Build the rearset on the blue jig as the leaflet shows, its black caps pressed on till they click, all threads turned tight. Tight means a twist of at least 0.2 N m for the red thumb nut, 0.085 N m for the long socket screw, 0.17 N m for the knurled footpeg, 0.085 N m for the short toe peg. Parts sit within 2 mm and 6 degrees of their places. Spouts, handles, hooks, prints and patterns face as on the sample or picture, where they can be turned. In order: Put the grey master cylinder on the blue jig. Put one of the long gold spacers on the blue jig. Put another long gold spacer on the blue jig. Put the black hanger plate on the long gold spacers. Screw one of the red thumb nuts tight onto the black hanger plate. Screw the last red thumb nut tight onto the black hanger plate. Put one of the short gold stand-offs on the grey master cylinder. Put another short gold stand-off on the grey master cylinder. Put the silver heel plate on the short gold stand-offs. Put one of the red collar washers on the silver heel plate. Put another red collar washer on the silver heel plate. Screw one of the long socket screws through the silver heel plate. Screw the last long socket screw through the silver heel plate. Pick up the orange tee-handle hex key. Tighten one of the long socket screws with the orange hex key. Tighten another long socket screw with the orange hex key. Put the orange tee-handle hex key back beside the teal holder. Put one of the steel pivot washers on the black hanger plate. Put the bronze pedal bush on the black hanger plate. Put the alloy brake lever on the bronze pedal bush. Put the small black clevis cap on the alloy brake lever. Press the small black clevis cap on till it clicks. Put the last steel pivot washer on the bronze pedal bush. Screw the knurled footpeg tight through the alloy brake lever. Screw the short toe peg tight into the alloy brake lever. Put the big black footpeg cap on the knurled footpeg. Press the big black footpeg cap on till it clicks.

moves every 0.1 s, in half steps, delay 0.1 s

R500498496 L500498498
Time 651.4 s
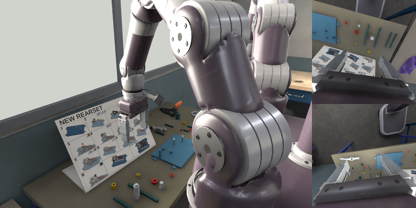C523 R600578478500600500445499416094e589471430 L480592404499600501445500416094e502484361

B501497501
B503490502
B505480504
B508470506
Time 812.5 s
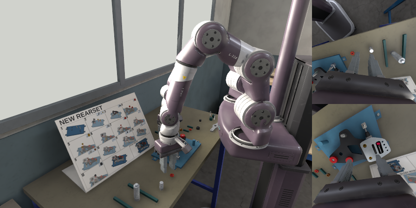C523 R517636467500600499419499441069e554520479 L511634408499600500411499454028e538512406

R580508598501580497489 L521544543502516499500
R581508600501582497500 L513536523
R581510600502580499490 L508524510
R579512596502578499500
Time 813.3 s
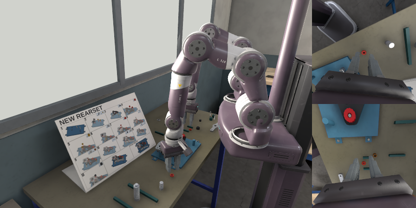C523 R548641508500600499414500550030e564516505 L516645418499600500406500465028e533520415

R519520523500518500500e507520519 Le500500500
R508510510500506500500e507510506
Re504504500
hold
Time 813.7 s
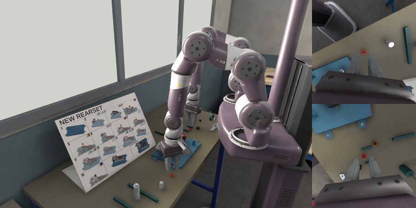C523 R553645515500600500424500565030e564519511 L516644418500600500406500466028e533520415

hold
hold
hold
hold
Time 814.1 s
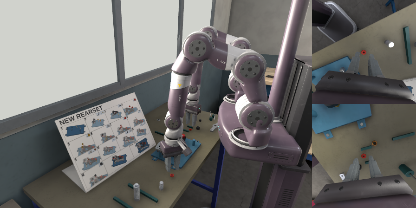C523 R553645515500600500424500565030e565519510 L516644418500600500406500466028e533520415

R501500497 L503500501
hold
hold
hold
L502510499
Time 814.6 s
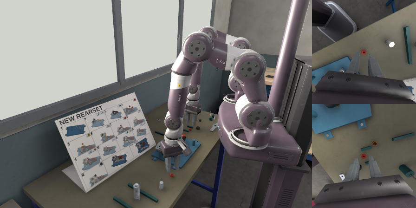C523 R553646514500600500424500565030e565519510 L516645419500600500406500466028e533520415

L504522499
L504532499
L502536499
L500526500
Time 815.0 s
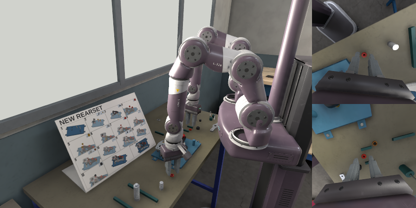C523 R553646514500600500424500564030e565519510 L516650419500600500406500466028e530524416

L502514499
hold
L502500499
hold
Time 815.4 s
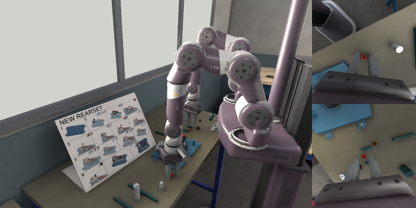C523 R553645514500600500424500564030e565519510 L516653419500600500406500466028e528527416

L502500499501500502472
hold
L502498499500500500500
hold
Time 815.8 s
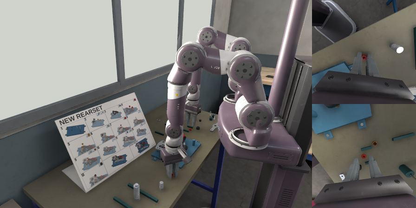C523 R553646514500600500424500564030e565519510 L516653419499600500406499466017e528528416

hold
hold
L503482501
L501460504
L498434518
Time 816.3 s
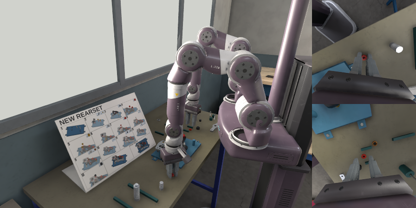C523 R553646514500600500424500564030e565519510 L516652419499600501406499466017e529526416

L496418540
L490432576
L483458609
L478478624
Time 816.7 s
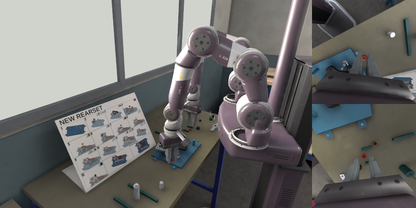C523 R553645514500600500424500565030e565519510 L515637428499600500406499466017e538515420

L479488626
L484496611
R504498499 L490502592
L494506562
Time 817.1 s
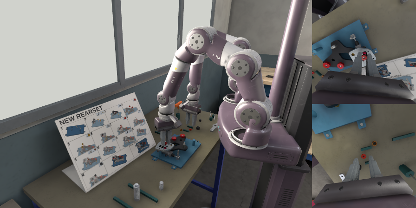C523 R553646515500600500424500564030e564519510 L510634453499600499406499466017e540517433

L498510533
L499508513
hold
hold
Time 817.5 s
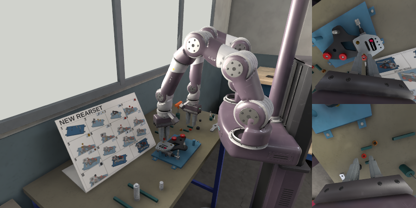C523 R553646515500600500424500564030e565519510 L509636462499600500406500466017e539521438

hold
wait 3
L502504499
L502508499
L500510500
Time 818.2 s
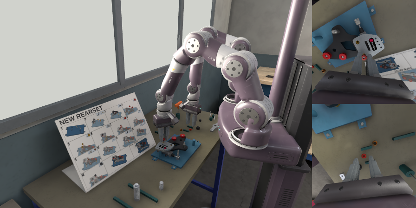C523 R553645515500600500424500564030e565519510 L509637462499600501406500466017e539521439

L500510500
L502508499
L501506497
L501504497
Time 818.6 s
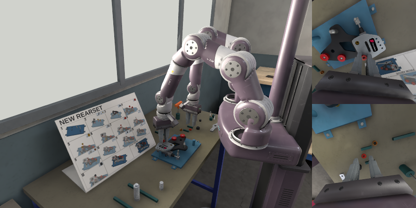C523 R553646515500600500424500564030e565519510 L509639463499600501406500466017e538523439

L502504499
hold
hold
L501500497500500500510
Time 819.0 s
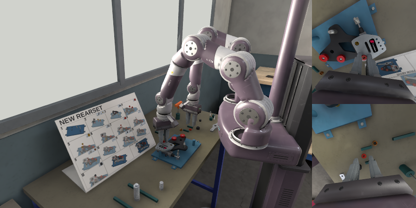C523 R553646515500600500424500564030e565519510 L509640463499600501406500466017e537523440

hold
hold
L502498499
hold
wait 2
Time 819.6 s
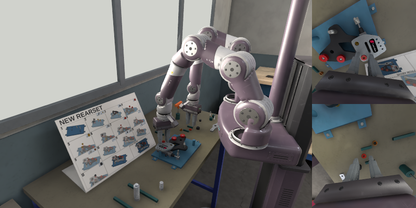C523 R553646515500600500424500564030e565519510 L509640462499600501406500466027e537523440

R501510497 L500486496
R501524497 L497474486500498500500
R501534497 L482472453500496500500
R501534497 L468476420500494500500
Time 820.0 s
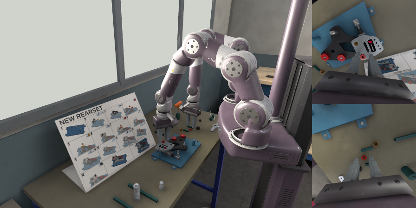C523 R553649514500600500424501564030e563521511 L508637460499600501406499465027e538521438

R501526497 L459480398500492500500
R501514497500500500470 L456484388498492501500
L455486387498492501500
R502500499 L455486387498492501500
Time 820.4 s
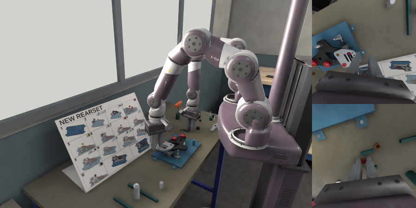C523 R553654514501600500424501564017e559527512 L499633439499600501408500460027e535517425

L456488390498492501500
L457490397498492501500
L461494408498494501500
L468498422498494501500
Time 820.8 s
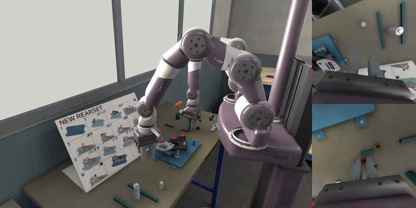C523 R553654514501600500424501565017e559527512 L489631416499600501411500455027e530517412

L480504448
L489508472
L495504487
L500500496
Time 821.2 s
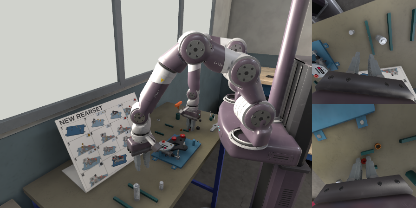C523 R553654514501600500424501565017e559527512 L485632406499600501412500453027e527519405

hold
hold
R502484499
R501464497
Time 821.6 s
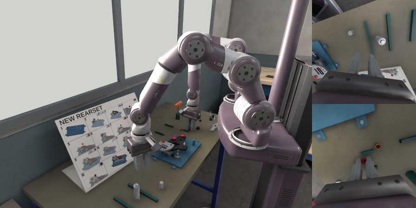C523 R553654514501600500424501565017e559527512 L485632406499600500412499453027e527519405

R492438486
R484422468500496500500
R465436436500492500500
R448460408499490498500
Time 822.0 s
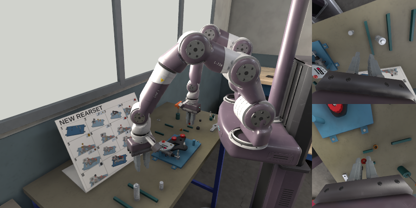C523 R550641509500600500422500563017e566517507 L485632406499600500412499453027e527519405

R439478395497488499500
R436486392498488501500
R440492392496488501500
R439492390496486501500
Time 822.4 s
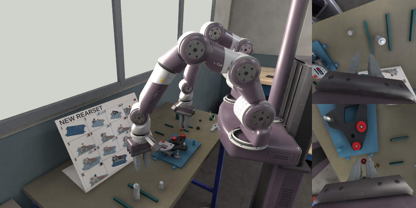C523 R537636487501600501417500556017e564514492 L485632405499600500412499453027e527519405

R439494390496488501500
R442496398498488501500
R449500410498490501500
R459504426498492501500
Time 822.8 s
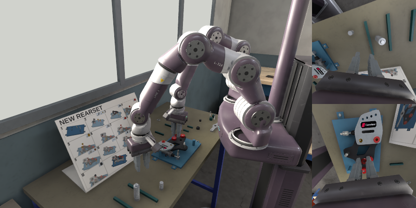C523 R525635465501600501412500548017e559517479 L485632405499600500412499453027e527519405

R473508450498494501500
R485508471
R494506489
R499502498
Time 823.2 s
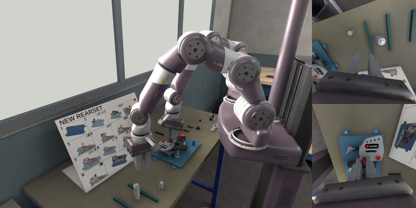C523 R519637455501600501411501545017e556522472 L485632405499600500412499453027e527519405

hold
hold
R503502501
R503506501
R503510501
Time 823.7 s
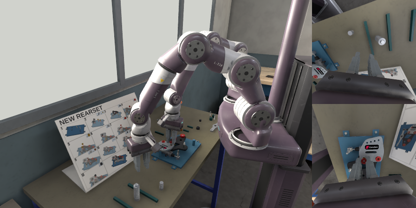C523 R519638455501600500411501545017e555523472 L485632405499600500412499453027e527519405

R503512501
R503510501
R503506501
R503504501
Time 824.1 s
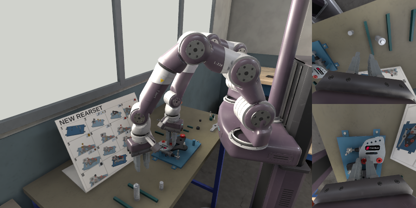C523 R519640455501600500411501545017e554524471 L485632405499600500412499453027e527519405

R503504501
hold
hold
R501500502498500501510
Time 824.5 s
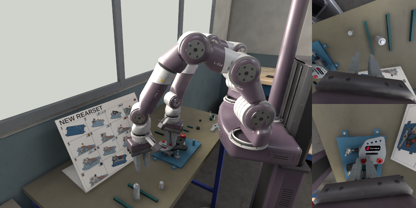C523 R519641455501600500411501545017e554525471 L485632405499600500412499453027e527519405

hold
hold
hold
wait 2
R503484501
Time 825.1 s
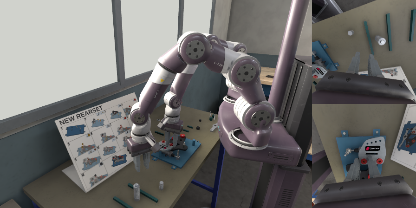C523 R519641455501600500411501545027e554525471 L485632405499600500412499453027e527519405

R505470507500498500500
R519468540500494500500
R537474576500490500500
R546482600500488500500
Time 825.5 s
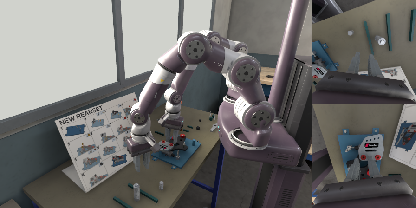C523 R520637459500600500410501543027e556521474 L485632405499600500412500453027e527519405

R551488611500486500500
R551492611502484499500
R553494612502484499497
R553496612502486499500
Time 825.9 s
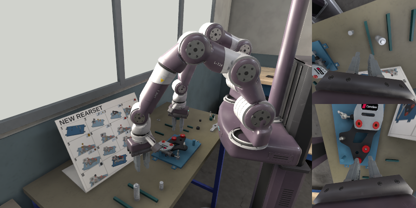C523 R530634481500600499406500534027e562514487 L485632406499600500412499453027e527519405

R553496612502486499500
R553496612504484499500
R555496612504484499500
R556494609502486499500
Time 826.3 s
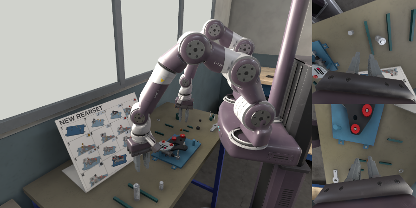C523 R540633505500600498403500523024e568511501 L485632406499600500412499453027e527519405

R561494610502486499500
R566496606504484499500
R571498603504484499500
R577498595504484499500
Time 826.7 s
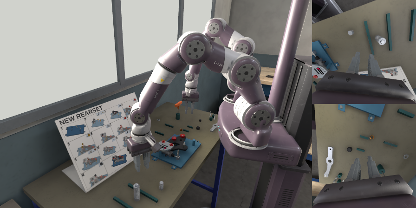C523 R553632528499600498401500512024e576510514 L485632406499600500412499453027e527519405

R586498587504484499497
R599498569503486497500
R608502549503488497500
R614508525501488497500
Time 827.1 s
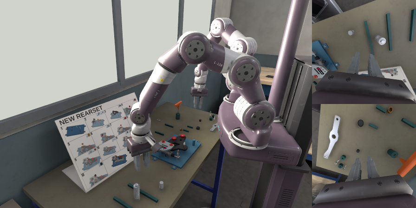C523 R570631546499600499400499501021e586509525 L485632406499600500412499453027e527519405

R616514507501490497500
R600522499501492497500
R573530496501494497500
R546530498
